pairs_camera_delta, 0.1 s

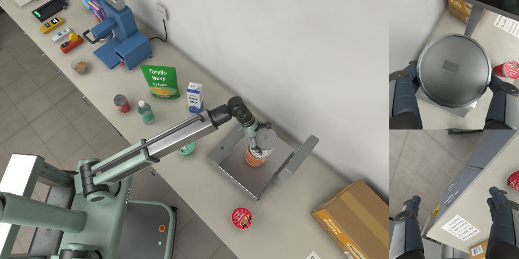R 170 608 986, 5 42 90, 10 -90 42, 126, tips 0 -75 146, 12 74 147, -12 74 147. L 294 49 1088, 57 54 62, -40 84 -37, 91, tips 0 55 146, 12 -52 147, -12 -54 147. Camera 1338, -6 -42 -90

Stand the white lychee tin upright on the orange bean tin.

R: position x=-1 y=+0 z=+0 rotation rx=+0.0 ry=+0.1 rz=+0.0 | L: position x=-1 y=+2 z=+4 grip=-15 thumb thumb_x=+0 thumb_y=-26 thumb_z=-2 index index_x=+0 index_y=+21 index_z=-1 middle middle_x=+0 middle_y=+22 middle_z=-1
